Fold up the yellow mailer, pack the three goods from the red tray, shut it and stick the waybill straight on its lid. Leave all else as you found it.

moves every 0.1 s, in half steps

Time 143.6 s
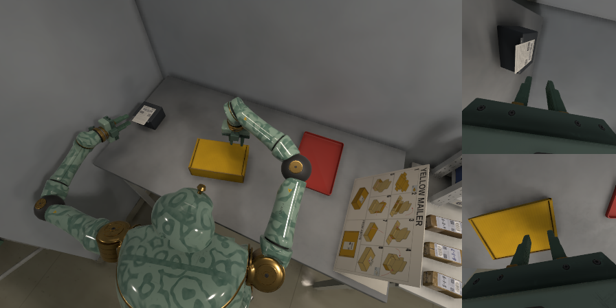C560 R497717387499600501598501482034e544669332 L364723430556525579513403522030e327706315

R501488480 L438490526525504490500
R499494491497500500500 L475494510
hold
L502496499500500500500
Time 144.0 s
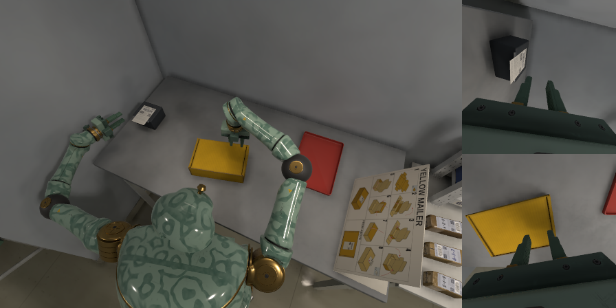C560 R497716386500600500598500482034e544667331 L359722433558517579510402514030e329710317

L502498499
L502504499
L503538500
L504576502
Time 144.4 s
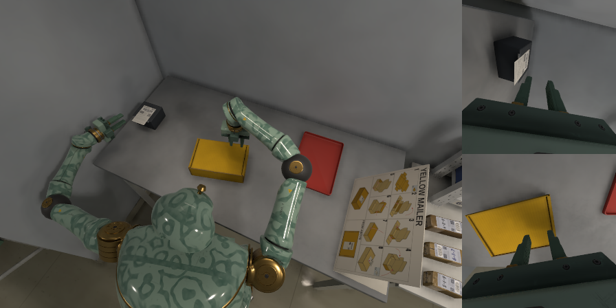C560 R497716385500600500598500483034e544667331 L359727433559518579511402514030e329711318

L506590505
L509580509
R502498499 L516550516
L522524524
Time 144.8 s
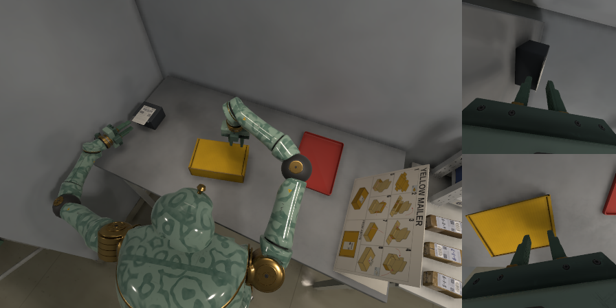C560 R497716386500600500598500483034e544667331 L361742436559517579510401514030e333719321

L525506529
L525502532
L523498530500500500500
L520498525
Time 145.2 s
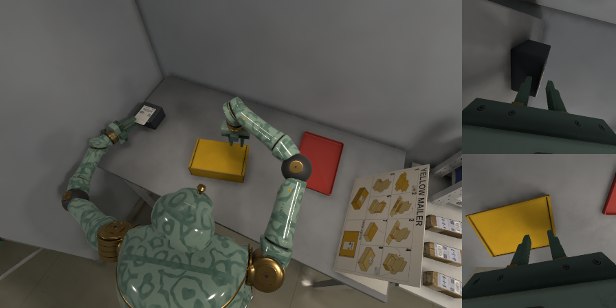C560 R497716386500600500598500483034e544667331 L366742443559517579510401514030e337722327

L513498515
hold
L502498499
hold
hold
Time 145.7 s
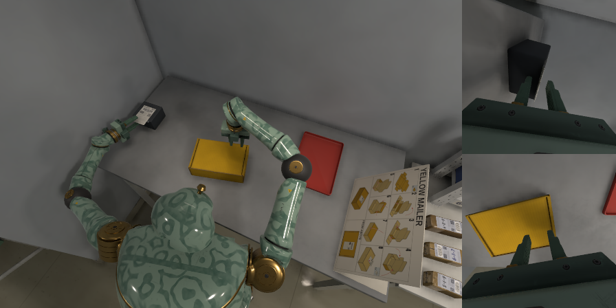C560 R497716386500600500598500483034e544667331 L368742444559517579510402514030e339722329

L499498498500500500470
hold
hold
hold
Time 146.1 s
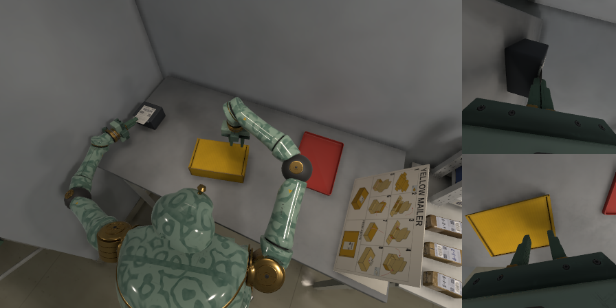C560 R497716385500600500598500482034e544667331 L368741444559516579510401513000e339722330

hold
hold
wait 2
R500498503 L501508502 B499500500
R500498507 L502508506 B497500500
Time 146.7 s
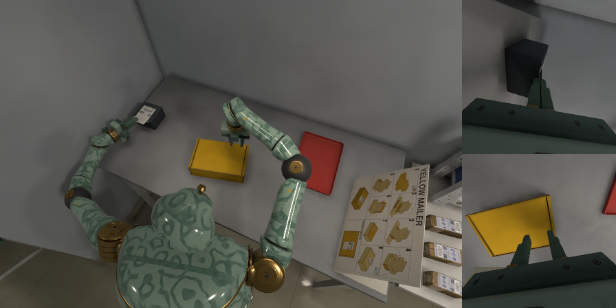C560 R497716386500600500598500482034e544668331 L367741444559516579509401513000e339722329

R502500513 L502508513 B493500500
R503500518 L504508519 B490500500
R504500519 L504508519 B489500500
R501498516 L503508515 B491500500
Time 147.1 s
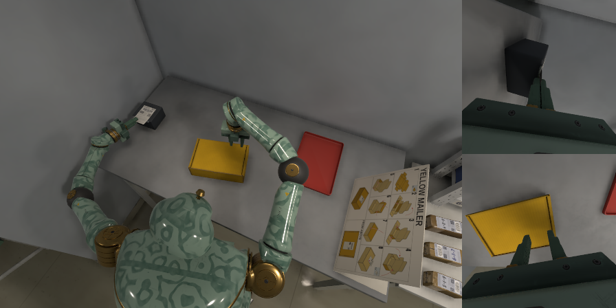C560 R497716386500600500598500483034e541668328 L367741444559516579509401513000e342723330

R502500510 L503508508 B495500500
L501508502
hold
hold
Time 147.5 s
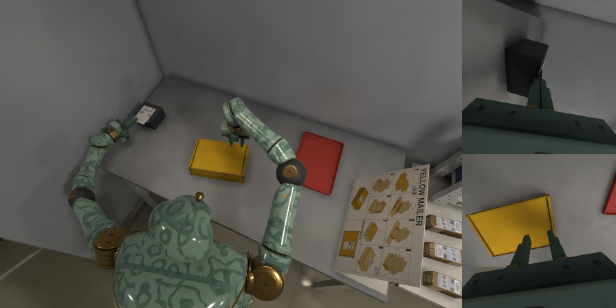C560 R497716386500600500598500483034e540668328 L367741444559516579509401513000e342723330

hold
L497488495498500501500
L492474489
L487456482
L487446478
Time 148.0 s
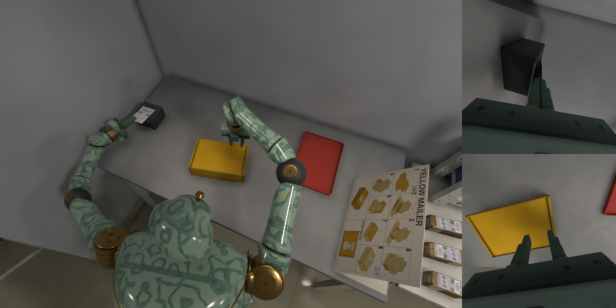C560 R497716386500600500598500483034e540668328 L366737442559516579509401513000e339720327

L487442478498500501500
L490444475
L508456473
L533474470502498499500
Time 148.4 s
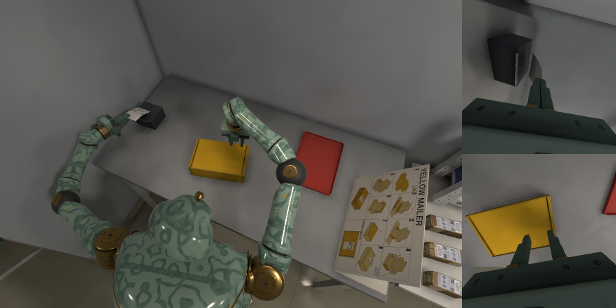C560 R497716386500600500598500483034e540668328 L365726437558517579510402514000e334714322

L562488464503496498500
L584494453503496498500
L595496448502496499500
L596494449502496499500
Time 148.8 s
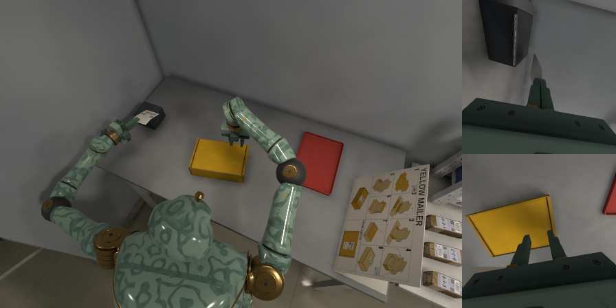C560 R497716386500600500598500483034e540668328 L381724429556515582508401513000e329711315

L581494458503496500500
L564494465503496500500
L551496469
L554500465500496500500
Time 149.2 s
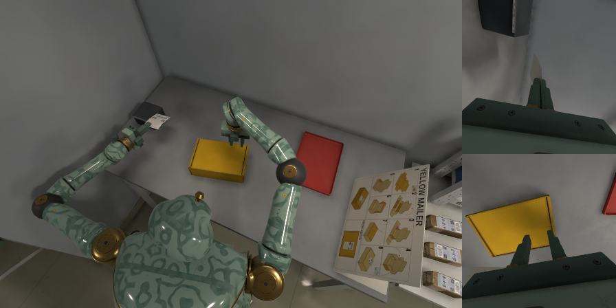C560 R497716386500600500598500483034e540668328 L396723421553513584507401511000e329701316

L569502456498496501500
L585502448498494501500
L591502441497492502500
L594502439497492502500
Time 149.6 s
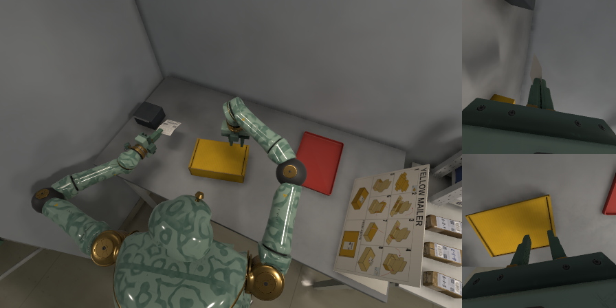C560 R497716386500600500598500483034e540668328 L412723410549514586507401512000e331697320

L592502440498494501500
L592502443498494501500
L592500443498494501500
L595500441498492501500
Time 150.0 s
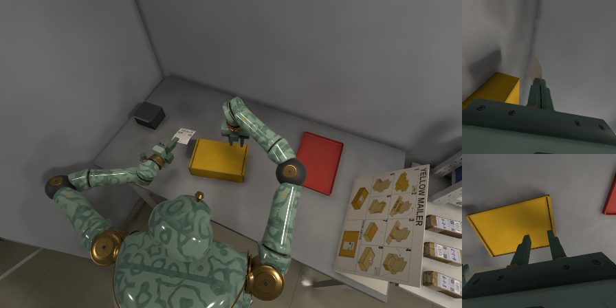C560 R497716386500600500598500483034e540668328 L430724400546516588507401514000e340696332

L592500440498492501500e585506580
L594500439500492503500e602510580
L592498440501492502500e610520574
L581498448500494500500e606526557
